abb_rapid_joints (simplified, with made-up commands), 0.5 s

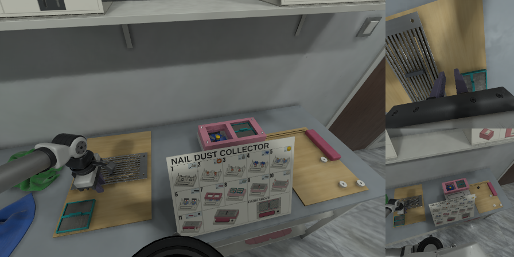R joints -84 109 111 113 79 64 -109, 620 246 87, 0 -1 -100, -100 5 0, 22. Torso joints 678. Base. Camera 250 -17 674, 70 -15 -70, -21 -98 0
MoveAbsJ [-84.5,108.8,111.1,112.8,78.7,64.0,-109.0], v10, fine, tool0;
g_MoveTo 21.7;
Set_torso [678.4];
Set_base [0.0,0.0,0.0];

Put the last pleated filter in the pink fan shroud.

MoveAbsJ [-94.9,107.1,112.3,108.3,78.8,64.3,-93.8], v300, fine, tool0;
